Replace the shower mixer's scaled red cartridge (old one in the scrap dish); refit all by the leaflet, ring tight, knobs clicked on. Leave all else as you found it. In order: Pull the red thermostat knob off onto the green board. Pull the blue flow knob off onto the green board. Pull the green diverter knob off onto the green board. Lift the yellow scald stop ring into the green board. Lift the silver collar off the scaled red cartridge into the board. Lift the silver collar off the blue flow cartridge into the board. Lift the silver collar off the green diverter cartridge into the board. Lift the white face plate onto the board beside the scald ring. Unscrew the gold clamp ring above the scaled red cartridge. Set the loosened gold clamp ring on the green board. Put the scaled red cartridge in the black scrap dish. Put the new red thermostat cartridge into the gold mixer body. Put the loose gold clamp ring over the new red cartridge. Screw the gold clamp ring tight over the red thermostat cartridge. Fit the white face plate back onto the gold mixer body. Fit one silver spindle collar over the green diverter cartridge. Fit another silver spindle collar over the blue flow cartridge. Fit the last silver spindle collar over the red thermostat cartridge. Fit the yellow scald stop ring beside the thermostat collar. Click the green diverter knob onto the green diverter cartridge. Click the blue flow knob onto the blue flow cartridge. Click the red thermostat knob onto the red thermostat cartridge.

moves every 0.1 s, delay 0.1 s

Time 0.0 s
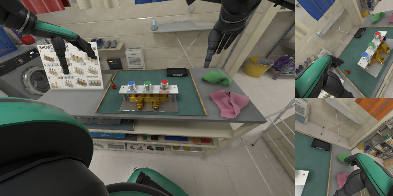C547 R557545336500600500549500587096t515488623i521606624m504606625r487607622l472604602e596525252 L437539331501600500452500412096t515512623i521394624m504394625r487393622l472396602e383548266 E529540

hold
E490500
E465499
E432497
E406496
E399496
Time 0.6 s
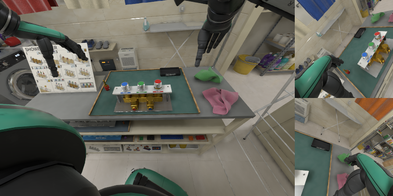C547 R545544341500600500540500591096t515488623i521606624m504606625r487607622l472604602e593525261 L427539324501600500461500408096t515512623i521394624m504394625r487393622l472396602e379548253 E524540

E414497
hold
hold
hold
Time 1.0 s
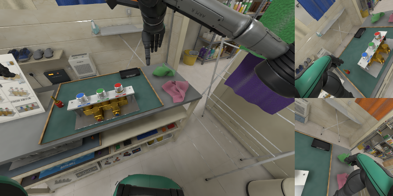C547 R501544348500600500505500600096t515488623i521606624m504606625r487607622l472604602e574525291 L396539290501600500496500400096t515512623i521394624m504394625r487393622l472396602e377548208 E502539

hold
hold
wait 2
B500500502
B502502511
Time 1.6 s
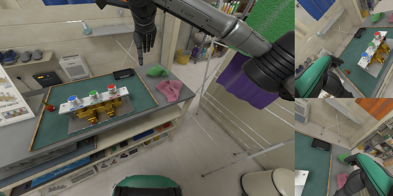C547 R497544348500600500502500600096t515488623i521606624m504606625r487607622l472604602e572525293 L394539287501600500500500400096t515512623i521394624m504394625r487393622l472396602e378548203 E501539

B505506526
B509510543
B512512557
B514514567
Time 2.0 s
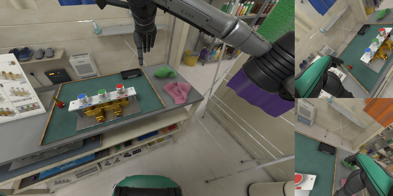C547 R497544348499600500502500600096t515488623i521606624m504606625r487607622l472604602e573525291 L394539287500600500500500400096t515512623i521394624m504394625r487393622l472396602e378548206 E501539

B514516573
B514517575
B514516573
B513514566
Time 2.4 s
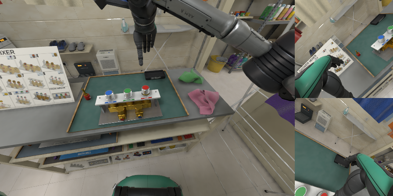C547 R497544348500600500502500600096t515488623i521606624m504606625r487607622l472604602e574525290 L394539287501600500500500400096t515512623i521394624m504394625r487393622l472396602e378548206 E501539

B511512555
B508509540
R502499499 B505505523
hold
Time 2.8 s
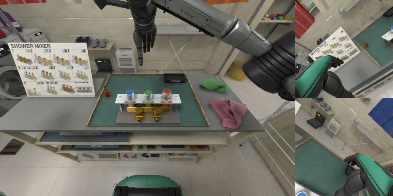C547 R497545348500600500502500600096t515488623i521606624m504606625r487607622l472604602e573525292 L394539287501600500500500400096t515512623i521394624m504394625r487393622l472396602e378548204 E501539

hold
hold
hold
L499500500
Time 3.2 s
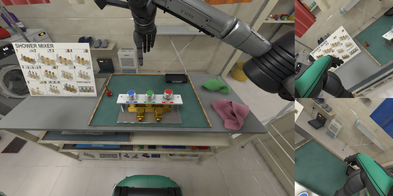C547 R497544348500600500502500600096t515488623i521606624m504606625r487607622l472604602e571525293 L394539287500600500500500400096t515512623i521394624m504394625r487393622l472396602e377548203 E501539

hold
hold
hold
hold
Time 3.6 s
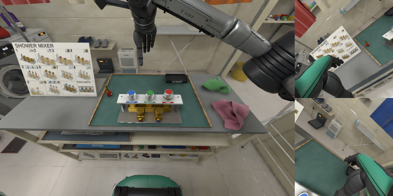C547 R497544348500600500502500600096t515488623i521606624m504606625r487607622l472604602e572525293 L394539287501600500500500400096t515512623i521394624m504394625r487393622l472396602e378548203 E501539

L501501500500501499500
L503502500499502498500
L506503500498502497500e500501505
L509504500496504496500e498503509
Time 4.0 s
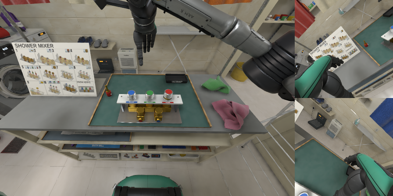C547 R497544348500600500502500600096t515488623i521606624m504606625r487607622l472604602e572525293 L395540287502600499498499400096t515512623i521394624m504394625r487393622l472396602e378548203 E501539

L511506500496505495500e499504509
L513508500495506493500e499505510
L515505501494508492500e498504510
L518507499493509492500e499504515
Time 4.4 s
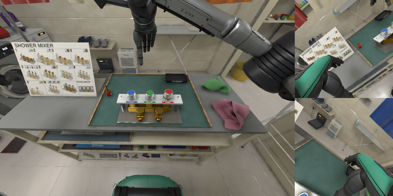C547 R497544348500600500502500600096t515488623i521606624m504606625r487607622l472604602e572525293 L400542286510599493491494401096t515512623i521394624m504394625r487393622l472396602e377550206 E501539

L519507498492510492500e499505516
L521506497491511491500e499504516
L522506496490513491500e498503517
L523503495490514491500e498502518
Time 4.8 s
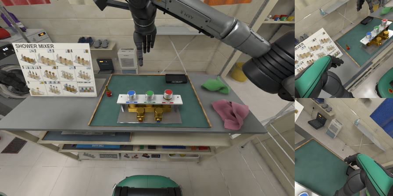C547 R497545348500600500502500600096t515488623i521606624m504606625r487607622l472604602e572525293 L408545285519596479474484405096t515512623i521394624m504394625r487393622l472396602e377552213 E501539

L522502494489514491500e499501520
L521500494489513492500e499500519
L519499497491511494500e500500520
L517500502494507496500e501502520
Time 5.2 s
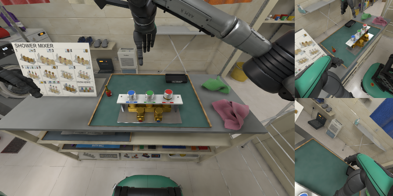C547 R497544348500600500502500600096t515488623i521606624m504606625r487607622l472604602e572525293 L417545283524589461454475415096t515512623i521394624m504394625r487393622l472396602e376552220 E501539

L516500509497502498500e502504521
L517501513499498500500e502504520
L518500516501497502500e502503520
L519499516502496502500e503501521
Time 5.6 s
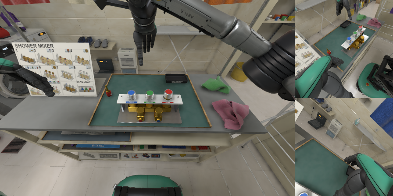C547 R497545348500600500502500600096t515488623i521606624m504606625r487607622l472604602e572525293 L423545286525587457451473417096t515512623i521394624m504394625r487393622l472396602e377553228 E501539

L519497516503496503500e504500522
L520497516503496503500e504499522
L520495516504497503500e504497522
L520495515504497504500e504495522
